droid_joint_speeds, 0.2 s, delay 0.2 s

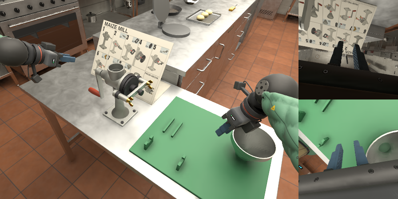R joints 125 73 -120 102 -65 83 -28, 711 -496 150, 1 29 -96, 81 -57 -16, 26. L joints 97 53 -85 139 -138 85 82, 678 143 227, 86 -7 -50, 8 100 0, 24. Torso joints 494. Base. Camera 267 -444 620, 65 33 -69, 49 -87 4

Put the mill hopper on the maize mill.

[0.05, 0.00, -0.05, 0.02, -0.42, 0.24, 0.00, 0.76, 0.00, 0.00, 0.00, 0.00, 0.00, 0.00, 0.00, 0.78, 0.000, 0.000, 0.000, 0.00]
